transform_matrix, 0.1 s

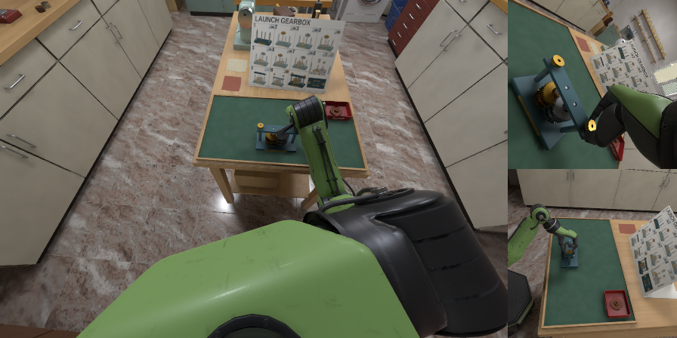R 485 -304 128, -3 -37 -93, 100 -3 -1, 10, tips 14 29 124, 15 65 126, 6 43 74, -10 40 66. Base. Camera 110 -18 639, 43 -13 -89, -29 -96 0
matrix: 0.024 0.999 -0.025 0.485 0.927 -0.032 -0.373 -0.304 -0.374 -0.014 -0.927 0.128; gripper: 0.010; thumb: 0.014 0.029 0.124; index: 0.015 0.065 0.126; middle: 0.006 0.043 0.074; ring: -0.010 0.040 0.066
base: 0.000 0.000 0.000

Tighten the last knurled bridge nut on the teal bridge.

matrix: 0.433 0.901 -0.022 0.484 0.893 -0.433 -0.122 -0.305 -0.120 0.034 -0.992 0.128; gripper: 0.000; thumb: 0.016 0.044 0.120; index: 0.018 0.049 0.121; middle: 0.006 0.043 0.071; ring: -0.010 0.040 0.063
